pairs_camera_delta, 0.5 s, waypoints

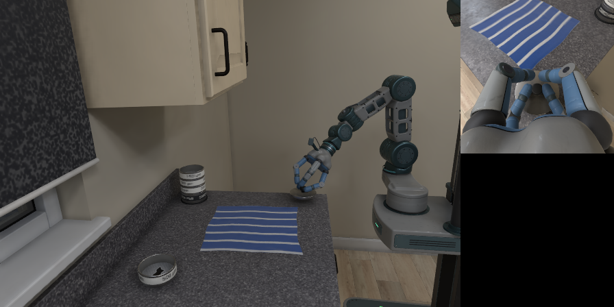R 271 116 1266, -63 75 -20, 3 28 96, 25, tips 0 -19 155, 16 0 154, 0 25 157, -26 0 157. Base. Camera 572, -6 -95 -29

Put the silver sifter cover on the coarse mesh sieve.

position x=-160 y=-92 z=+5 rotation rx=+1.1 ry=+17.7 rz=+5.8 grip=-15 thumb thumb_x=+0 thumb_y=+0 thumb_z=+0 index index_x=+0 index_y=+0 index_z=+0 middle middle_x=+0 middle_y=-8 middle_z=-3 ring ring_x=+8 ring_y=+0 ring_z=-3 | base forward=+0 left=+0 turn_left=+0.0
